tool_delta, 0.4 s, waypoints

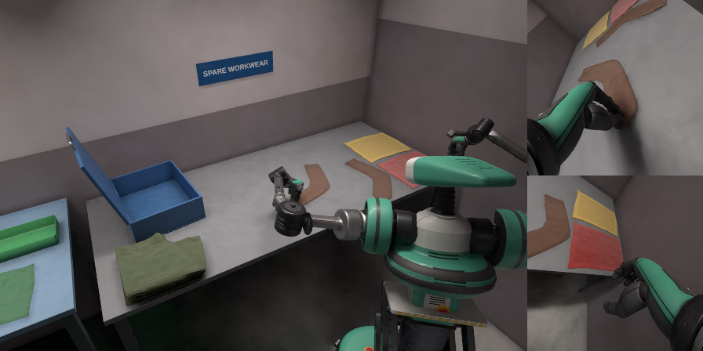R 793 792 1284, 3 100 -1, 4 0 100, 48, tips 15 15 125, 21 79 126, 4 78 126, -13 79 121, -27 81 109. L 112 978 1287, 1 100 8, -68 7 -73, 0, tips 14 -41 124, 21 -48 125, 8 -49 126, -13 -47 122, -28 -49 110. Base. Camera 1003, -2 55 84, 100 4 0

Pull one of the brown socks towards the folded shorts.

R501500500500500500499t500499500i500500500m500500500r500500500l500500500 L501506503500500500500t504470485i498517492m497510494r500499500l500499500 B500500500
